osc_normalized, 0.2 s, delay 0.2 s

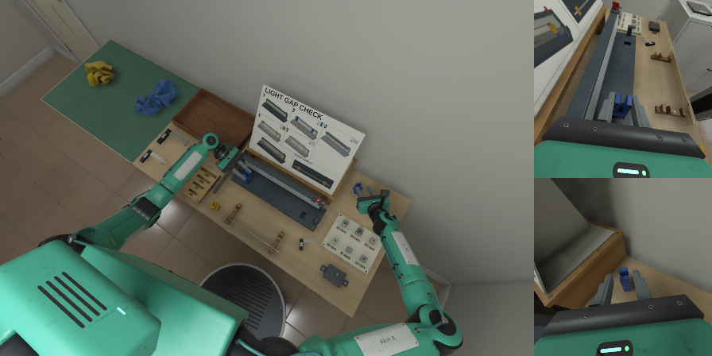R 712 -365 953, 72 44 -53, 52 -86 0, 36. L 592 120 950, -15 -80 -58, -98 19 0, 29. Base. Camera 220 -218 2022, 33 21 -92, 40 -91 -6

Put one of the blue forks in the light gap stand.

[0.000, 0.000, 0.000, 0.000, 0.000, 0.000, 0.34, 0.000, 0.000, -0.035, 0.000, 0.000, 0.000, 1.00, 0.000, 0.000, 0.000]
